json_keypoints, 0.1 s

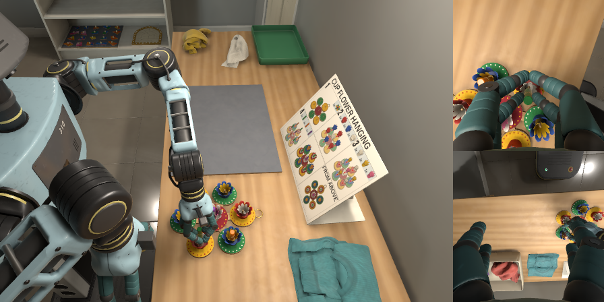R 352 -301 362, 0 0 -100, 0 100 0, 112, tips 19 -66 131, 19 66 131, -19 66 131, -19 -66 131. L 452 -123 108, 12 -33 -94, -95 -32 -1, 0, tips 19 8 130, 19 -6 130, -19 -13 131, -19 12 131. Base. Camera 491 -485 881, 4 65 -76, 100 -2 3
{"right": {"points": [352.7, -301.1, 482.5, 352.5, -366.8, 362.4, 352.5, -235.1, 362.5], "thumb": [18.6, -65.9, 131.1], "index": [18.6, 65.7, 131.2], "middle": [-18.6, 65.7, 131.2], "ring": [-18.6, -65.7, 131.2]}, "left": {"points": [438.0, -83.0, 220.3, 442.6, -126.0, 107.9, 461.6, -119.7, 108.0], "thumb": [18.6, 7.6, 130.3], "index": [18.6, -5.5, 130.3], "middle": [-18.6, -13.2, 131.2], "ring": [-18.6, 12.5, 131.3]}, "base": [0.0, 0.0, 0.000]}

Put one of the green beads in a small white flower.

{"right": {"points": [353.0, -301.2, 482.4, 352.6, -366.9, 362.4, 352.6, -235.2, 362.5]}, "left": {"points": [437.1, -82.9, 209.8, 441.7, -125.9, 97.4, 460.6, -119.6, 97.6], "thumb": [18.6, 6.3, 130.3], "index": [18.6, -1.2, 129.0], "middle": [-18.6, -7.2, 129.3], "ring": [-18.6, 6.0, 128.8]}, "base": [0.0, 0.2, 0.000]}
